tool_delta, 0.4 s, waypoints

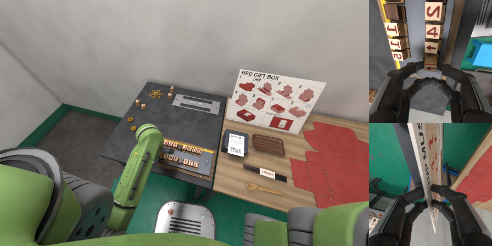R 656 423 -213, 34 93 -15, 0 16 99, 0, tips 18 -7 146, 18 7 146, -18 7 146, -18 -6 146. L -145 661 280, -10 98 19, -25 16 -96, 18, tips 18 17 145, 18 -17 146, -18 -6 143, -18 6 143. Base. Head 8 55. Camera 1539, 0 82 58, 100 0 0

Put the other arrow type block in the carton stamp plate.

R500500498501500500501t500525484i501465477m501465477r501537471 L507498507485473507485t500488496i500520492m500511495r500489495 B500500500
